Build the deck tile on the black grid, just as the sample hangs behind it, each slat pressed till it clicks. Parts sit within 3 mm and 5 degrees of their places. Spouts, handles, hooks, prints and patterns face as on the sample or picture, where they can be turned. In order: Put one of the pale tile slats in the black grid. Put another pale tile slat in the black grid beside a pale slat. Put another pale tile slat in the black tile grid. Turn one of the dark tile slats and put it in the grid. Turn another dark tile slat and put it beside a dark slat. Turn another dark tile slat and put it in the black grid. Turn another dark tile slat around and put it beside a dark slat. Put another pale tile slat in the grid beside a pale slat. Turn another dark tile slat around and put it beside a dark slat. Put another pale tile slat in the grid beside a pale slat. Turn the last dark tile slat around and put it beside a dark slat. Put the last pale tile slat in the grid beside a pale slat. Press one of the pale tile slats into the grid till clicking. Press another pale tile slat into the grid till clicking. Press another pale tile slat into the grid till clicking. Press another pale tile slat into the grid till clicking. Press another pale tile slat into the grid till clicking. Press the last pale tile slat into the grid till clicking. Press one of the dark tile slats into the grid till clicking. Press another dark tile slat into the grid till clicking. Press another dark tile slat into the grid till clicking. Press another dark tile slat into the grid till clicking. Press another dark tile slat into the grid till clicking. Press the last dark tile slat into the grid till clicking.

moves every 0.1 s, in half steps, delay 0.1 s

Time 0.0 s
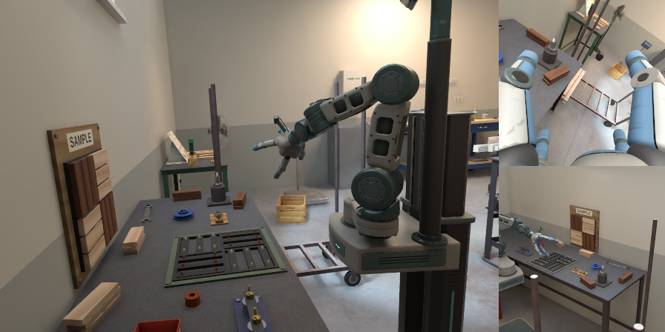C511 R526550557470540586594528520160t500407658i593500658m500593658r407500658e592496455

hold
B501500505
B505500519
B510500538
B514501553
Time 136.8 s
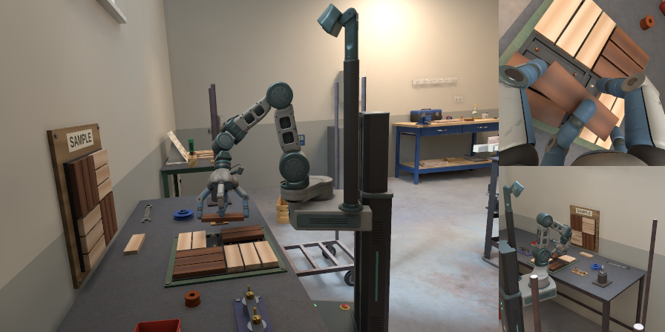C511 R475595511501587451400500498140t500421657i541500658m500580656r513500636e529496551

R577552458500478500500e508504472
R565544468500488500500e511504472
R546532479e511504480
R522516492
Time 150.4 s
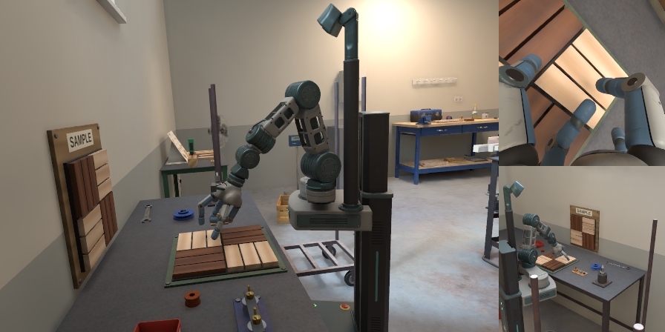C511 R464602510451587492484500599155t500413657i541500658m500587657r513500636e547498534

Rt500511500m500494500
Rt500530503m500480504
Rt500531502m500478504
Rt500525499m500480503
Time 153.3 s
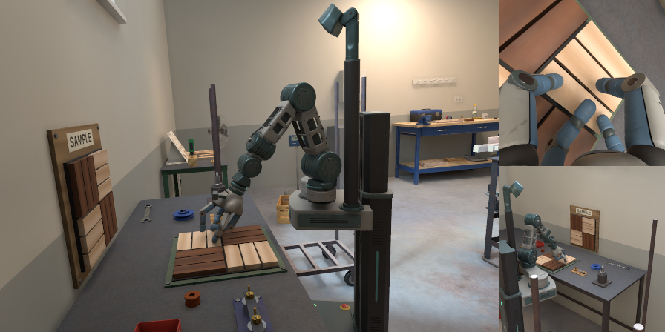C511 R464609511449586492484500599079t500450658i541500658m500548659r513500636e542499531

Rt500501500m500502499
R496504498500500500500t500502499m500503498
Rm500503497
Rt500501499
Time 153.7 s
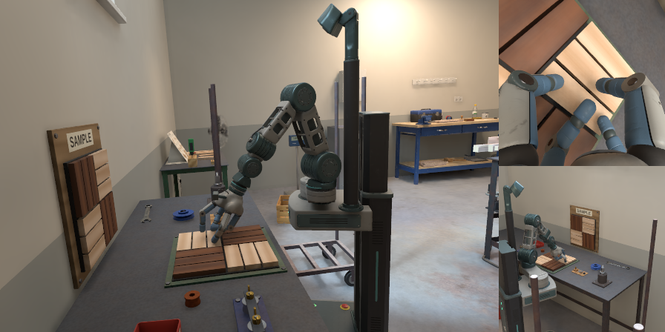C511 R464609510449585492484499599080t500451657i541500658m500550657r513500636e542499532

Rt500499500m500499500
R498502501502500499500t500499501
R500490500t500498502m500498502
R500470500t500497502m500499501
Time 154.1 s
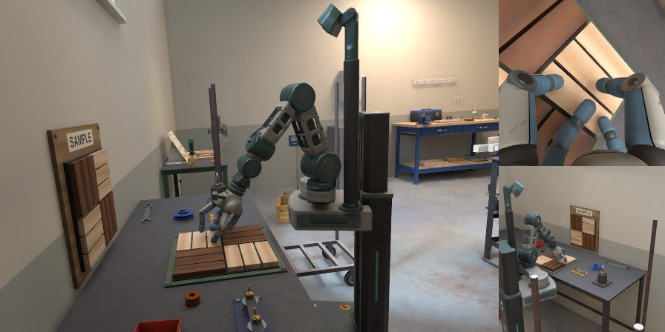C511 R464609510449586492484500599080t500451657i541500658m500550657r513500636e542499532

R500464500t500499501
R501478502t500501499
hold
hold
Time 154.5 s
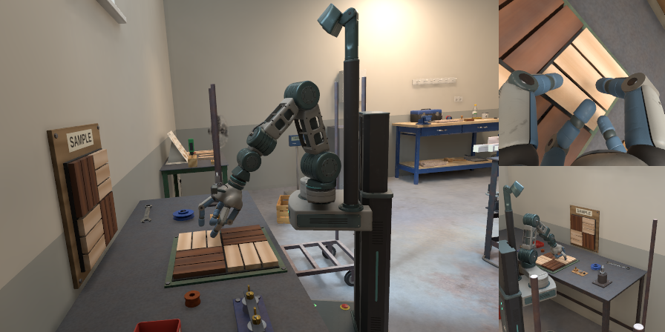C511 R464604510449586492484499599081t500450658i541500658m500549657r513500636e546498533

hold
R475508495499500498500
R450516491
R440520491500500497500
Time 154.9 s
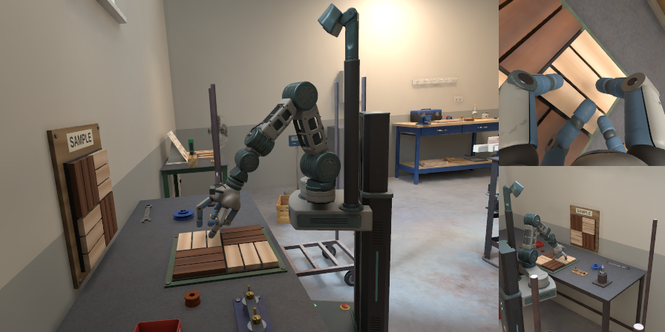C511 R461605509449586492484500599080t500450657i541500658m500549657r513500636e544498533

R450520491500500497500
R471524494
R489528499
R501526502
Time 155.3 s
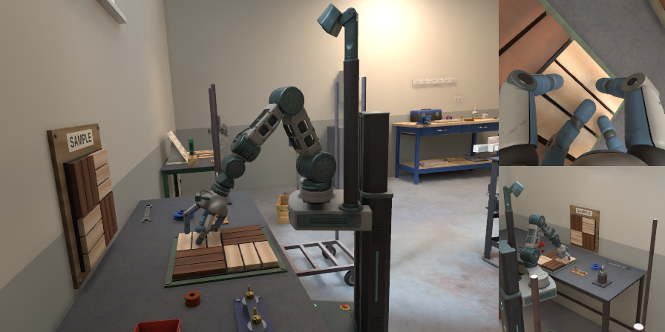C511 R452609508451587492485500599080t500451657i541500658m500550657r513500636e532502530

R501534502m500500501
Rt500500501m500500502
R501528502t500500502m500499503
R501510502t500500503m500498504
